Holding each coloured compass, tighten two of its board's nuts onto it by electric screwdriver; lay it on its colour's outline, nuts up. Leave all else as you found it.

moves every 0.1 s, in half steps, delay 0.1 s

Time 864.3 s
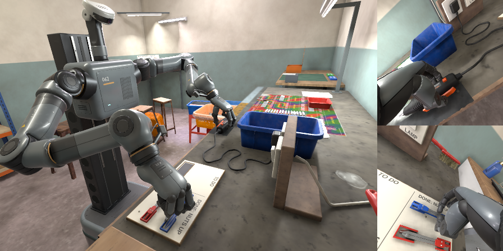C522 R486585333498600501577503436000t517534608i524553609m506545563r487539558e382561365 L535583460498600496414500550040t515478624i526422625m506421625r486457556e494515562

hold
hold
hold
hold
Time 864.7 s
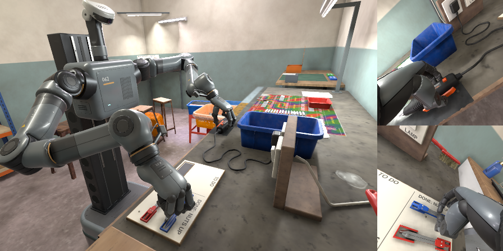C522 R486585333498600501577503436000t517534608i524553609m506545563r487539558e382561365 L535583460498600496414500550040t515478624i526422625m506421625r486457556e494515562

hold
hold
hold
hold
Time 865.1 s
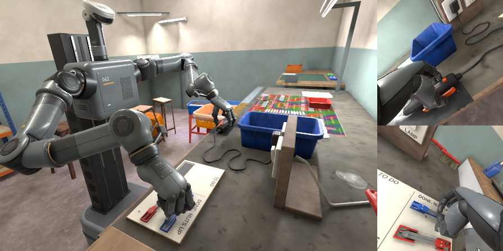C522 R486585333498600501577503436000t517534608i524553609m506545563r487539558e382561365 L535583460498600496414500550040t515478624i526422625m506421625r486457556e494515562

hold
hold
Lt504474493m500512498
hold
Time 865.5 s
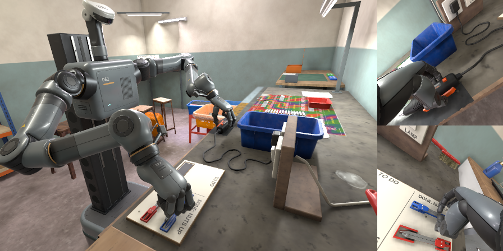C522 R486585333498600501577503436000t517534608i524553609m506545563r487539558e382561365 L535583460498600496414500550040t515478624i526422625m506421625r486457556e494515562

hold
hold
hold
hold
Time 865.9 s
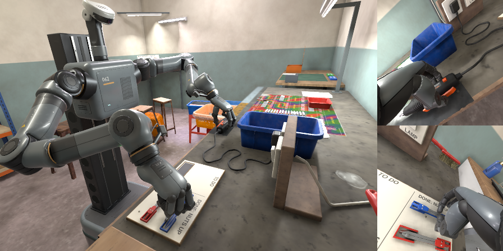C522 R486585333498600501577503436000t517534608i524553609m506545563r487539558e382561365 L535583460498600496414500551040t515478624i526422625m506422625r486457556e494515562

hold
hold
hold
hold
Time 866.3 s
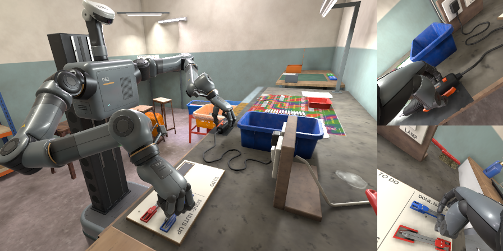C522 R486585333498600501577503436000t517534608i524553609m506545563r487539558e382561365 L535583460498600496414500551040t515478624i526422625m506422625r486457556e494515562

hold
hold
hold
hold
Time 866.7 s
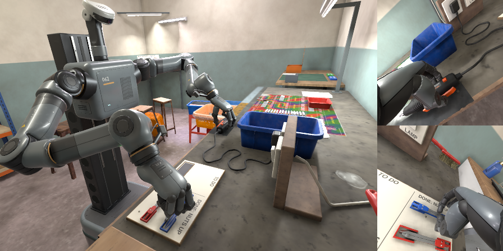C522 R486585333498600501577503436000t517534608i524553609m506545563r487539558e382561365 L535583460498600496414500551040t515478624i526422625m506422625r486457556e494515562

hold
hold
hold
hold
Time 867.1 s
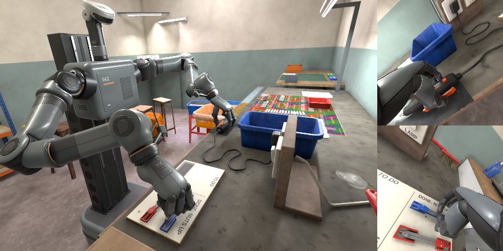C522 R486585333498600501577503436000t517534608i524553609m506545563r487539558e382561365 L535583460498600496414500551040t515478624i526422625m506422625r486457556e494515562

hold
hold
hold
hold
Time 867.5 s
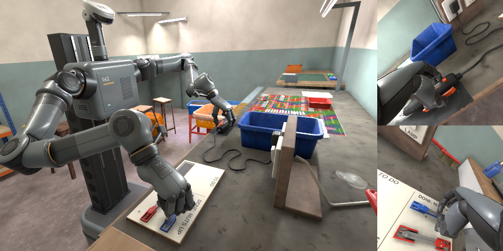C522 R486585333498600501577503436000t517534608i524553609m506545563r487539558e382561365 L535583460498600496414500551040t515478624i526422625m506422625r486457556e494515562

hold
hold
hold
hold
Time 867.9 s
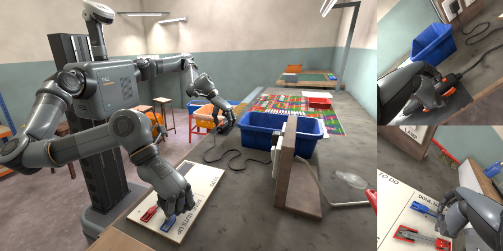C522 R486585333498600501577503436000t517534608i524553609m506545563r487539558e382561365 L535583460498600496414500551040t515478624i526422625m506422625r486457556e494515562

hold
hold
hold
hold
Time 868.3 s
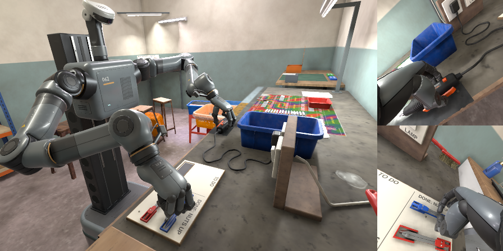C522 R486585333498600501577503436000t517534608i524553609m506545563r487539558e382561365 L535583460498600496414500551040t515478624i526422625m506422625r486457556e494515562

R500502496
R501504492
R501504492500502500500
R501504494
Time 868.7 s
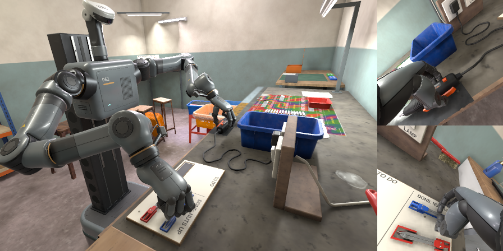C522 R486585332497600501577503436000t517534608i524553609m506545563r487539558e382561365 L535583460498600496414500551040t515478624i526422625m506422625r486457556e494515562

hold
hold
hold
hold
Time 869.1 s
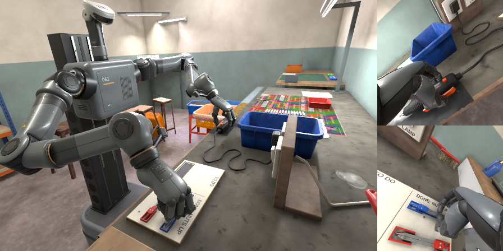C522 R486586332498600501576503436000t517534608i524553609m506545563r487539558e383561365 L535583460498600496414500551040t515478624i526422625m506422625r486457556e494515562

hold
R502500500
hold
hold
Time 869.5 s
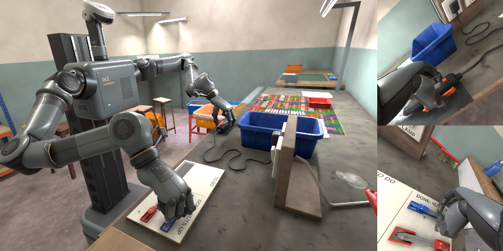C522 R486586332498600501576503436000t517534608i524553609m506545563r487539558e383561365 L535583460498600496414500551040t515478624i526422625m506422625r486457556e494515562

hold
hold
hold
hold
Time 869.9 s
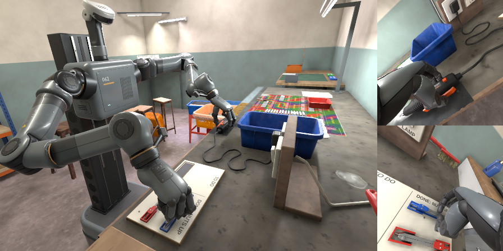C522 R486586332498600501576503436000t517534608i524553609m506545563r487539558e383561365 L535583460498600496414500551040t515478624i526422625m506422625r486457556e494515562

hold
hold
hold
hold
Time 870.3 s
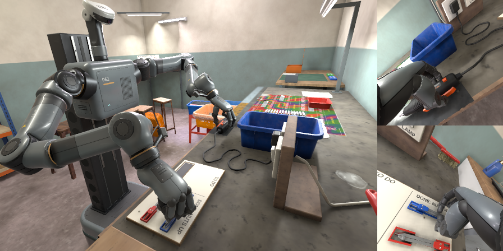C522 R486586332498600501576503436000t517534608i524553609m506545563r487539558e383561365 L535583460498600496414500551040t515478624i526422625m506422625r486457556e494515562

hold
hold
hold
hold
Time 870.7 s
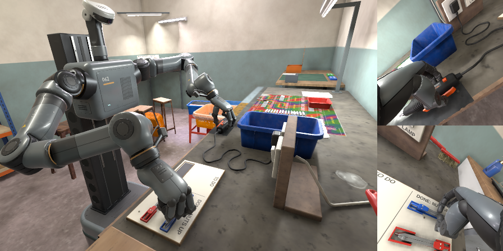C522 R486586332498600501576503436000t517534608i524553609m506545563r487539558e383561365 L535583460498600496414500551040t515478624i526422625m506422625r486457556e494515562

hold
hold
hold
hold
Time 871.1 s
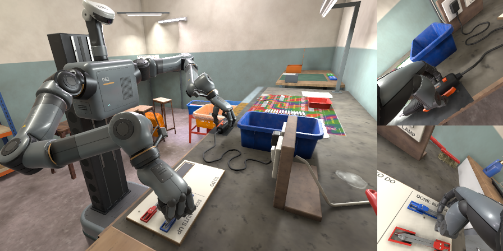C522 R486586332498600501576503436000t517534608i524553609m506545563r487539558e383561365 L535583460498600496414500551040t515478624i526422625m506422625r486457556e494515562

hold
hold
R500502500
hold
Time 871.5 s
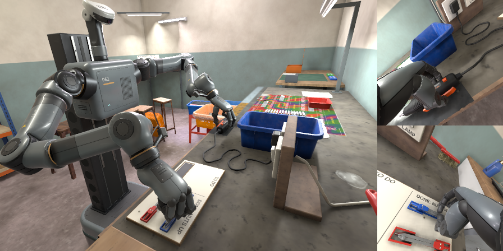C522 R486586332498600501576503436000t517534608i524553609m506545563r487539558e383561365 L535583460498600496414500551040t515478624i526422625m506422625r486457556e494515562

R500504502
R500504502
R500504502
R500504500
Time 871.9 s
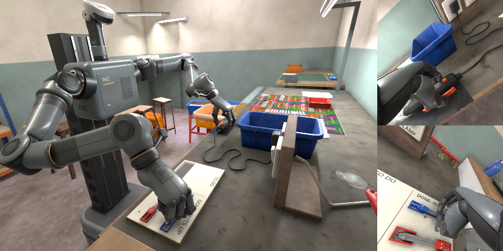C522 R486586332498600501576503436000t517534608i524553609m506545563r487539558e383561365 L535583460498600496414500551040t515478624i526422625m506422625r486457556e494515562

R500504500
R500504500
R500504500
R500504500
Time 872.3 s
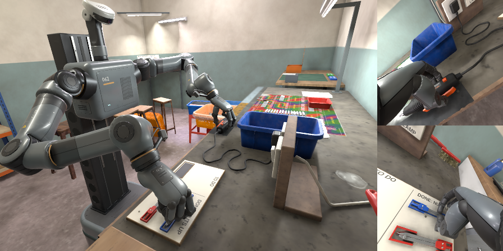C522 R486587332498600501576503436000t517534608i524553609m506545563r487539558e382561366 L535583460498600496414500551040t515478624i526422625m506422625r486457556e494515562

R500504500
R500500500 L500498500500500500500
hold
hold
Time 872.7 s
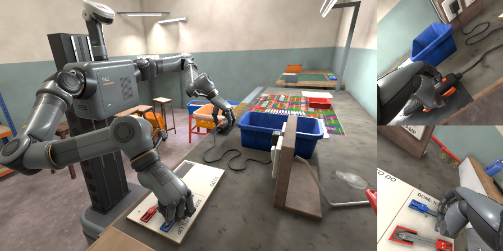C522 R486587332497600501576503436000t517534608i524553609m506545563r487539558e383561366 L535583460499600497414500551040t516478624i526422625m506422625r486457556e494515562

hold
hold
hold
Lt502474493
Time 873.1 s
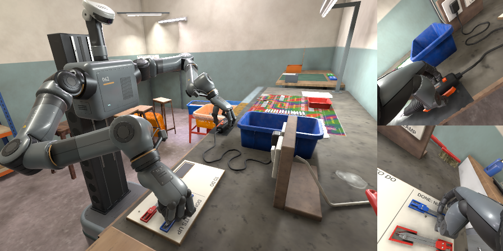C522 R486587332498600501576503436000t517534608i524553609m506545563r487539558e382561366 L535583460499600497414500551040t516478624i526422625m506422625r486457556e494515562

hold
hold
hold
hold
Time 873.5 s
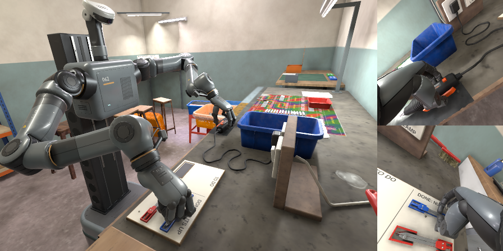C522 R486587332498600501576503436000t517534608i524553609m506545563r487539558e382561366 L535583460499600497414500550040t515478624i526422625m506421625r486457556e494515562

hold
hold
hold
hold
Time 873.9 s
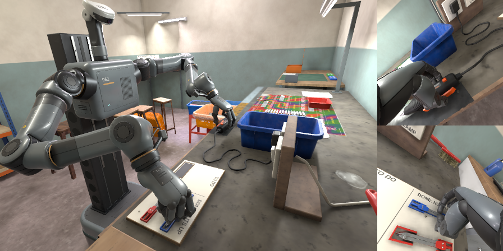C522 R486587332498600501576503436000t517534608i524553609m506545563r487539558e382561366 L535583460499600497414500551040t515478624i526422625m506421625r486457556e494515562

hold
hold
hold
hold
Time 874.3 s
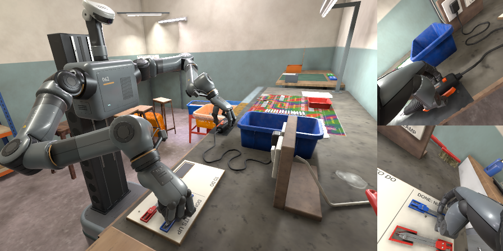C522 R486587332498600501576503436000t517534608i524553609m506545563r487539558e382561366 L535583460499600497414500551040t515478624i526422625m506421625r486457556e494515562

hold
hold
L500498500
hold
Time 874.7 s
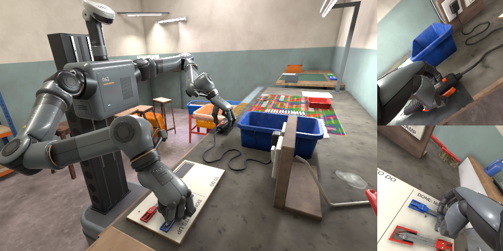C522 R486587332498600501576503436000t517534608i524553609m506545563r487539558e382561366 L535583460498600497414500551040t515478624i526422625m506421625r486457556e494515562

hold
hold
Lt504474493i498512499
Rt501504498i500496498r500499500 L500502500500500500500t502487498i499506500m500506499
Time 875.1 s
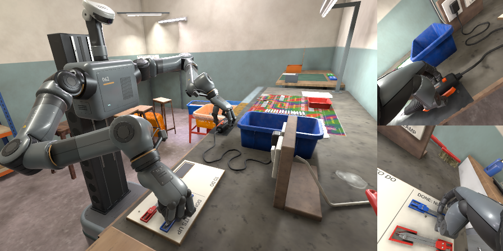C522 R486587332498600501576503436000t517534608i524553609m506545563r487539558e382561366 L535582460498600497414500551040t515478624i526422625m506421625r486457556e494515562

Rt501500500i500499500r500500501 Lt499500500i500501500m500501500
Rt500499500i500501500r500501500 Lt500501500i500499500m500499500
Rt500498500i500502500 Lt500501500i500498500m500498500
Rt500497500i500503500 Lt500501500i500497500m500497500
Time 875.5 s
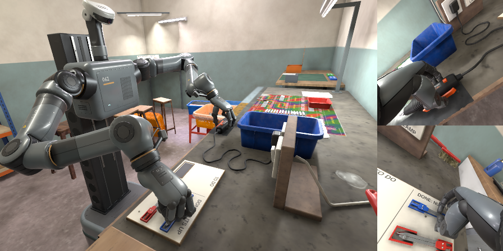C522 R486587332497600501576503436000t517533608i525554609m506545563r487540558e382561366 L535583460499600497414500551044t514481624i527420625m506420625r486457556e494515561

Rt500495500i501508500m500499503r500500502 Lt500501500i500497500m500497500
Rt500493501i501511500m500500506r500500505 Lt501511499i501492499m500493499r500501504
Rt501496500i501508500m500500506r500499506 Lt502514499i501490499m500491499r500501505
Rt500499499m500500506r500500505 Lt502511500i501494500m500494500r500501505
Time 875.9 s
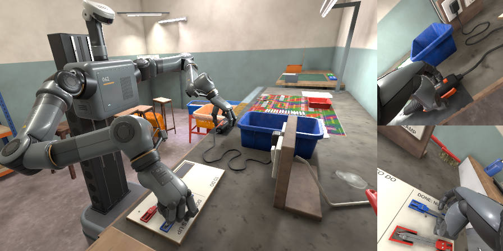C522 R486587332497600501576503436011t517527609i526564609m506544569r487540563e382561366 L535583460499600497414500551061t515490624i527412625m506413624r487458560e494515562

Rt500501499m500500505r500501503 Lt501505500i500499500m500499500r500501505
Rm500499504r500501502 Li500502500r500501505
Lr500501504
Rm500500501r500500501 Lm500501500
